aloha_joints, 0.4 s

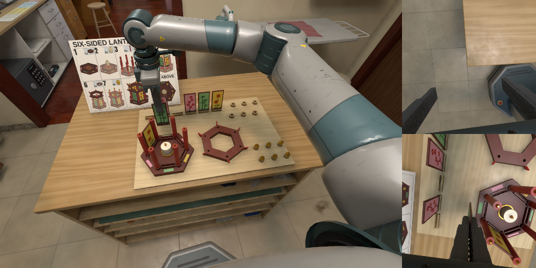R joints 90 13 -85 87 -91 95 -12, 626 9 148, 1 0 -100, -100 8 -1, 3. L joints -9 113 14 127 110 -80 40, 409 443 229, 0 0 -100, 0 -100 0, 128. Torso joints 657. Base. Head -14 50. Camera 129 -17 577, 62 -16 -77, -25 -97 0
[-0.164, 1.966, 0.249, 2.216, 1.927, -1.392, 0.696, 1.00, 1.577, 0.231, -1.481, 1.521, -1.583, 1.656, -0.205, 0.02, 0.657, 0.000, 0.000, 0.000, -0.250, 0.879]

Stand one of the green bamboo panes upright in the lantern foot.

[-0.164, 1.967, 0.249, 2.216, 1.926, -1.392, 0.697, 1.00, 1.565, 0.250, -1.483, 1.575, -1.578, 1.657, -0.170, 0.00, 0.657, 0.000, 0.000, 0.000, -0.249, 0.879]
